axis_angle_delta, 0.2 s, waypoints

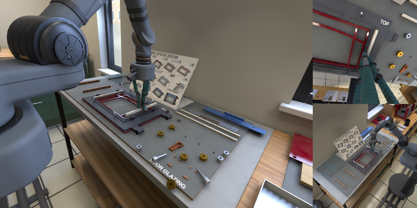R 549 141 68, 0 -1 -100, 86 -50 0, 14. Base. Camera 125 -335 385, 67 61 -43, 70 -72 7

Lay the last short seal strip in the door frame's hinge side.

position: 0.0 0.0 -1.0; rotation: 0.98 -0.08 0.16 0.1; gripper: 0.0
base: 0.0 0.1 0.0
